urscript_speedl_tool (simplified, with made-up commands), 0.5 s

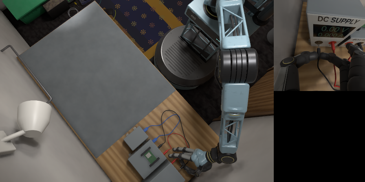R 268 1157 -204, -58 73 -36, -59 -9 80, 3, tips 0 -16 160, 30 93 177, 0 11 161, -30 94 177. Camera 1207, 0 98 20, 100 0 0

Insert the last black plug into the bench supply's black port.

speedl(in_tool([0.013, -0.002, 0.011, 0.00, 0.00, 0.00]), a=5)
rq_move(255)
set_thumb([0.000, 0.000, 0.000])
set_index([0.000, 0.000, 0.000])
set_middle([0.000, 0.000, 0.000])
set_ring([0.000, 0.000, 0.000])
